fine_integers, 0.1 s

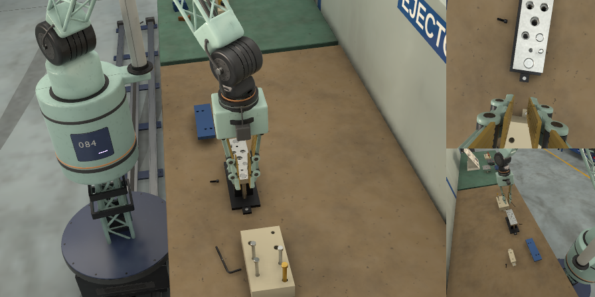R 670 385 1016, -2 1 -100, 14 99 0, 23. Base. Camera 1678 143 1944, -77 15 -62, 25 97 -7
66985,38505,101589,-2128,-31159,-67,2291,0,0,0

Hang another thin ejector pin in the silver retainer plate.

72452,37630,101489,-2156,-31353,-60,2291,14,-6,-1
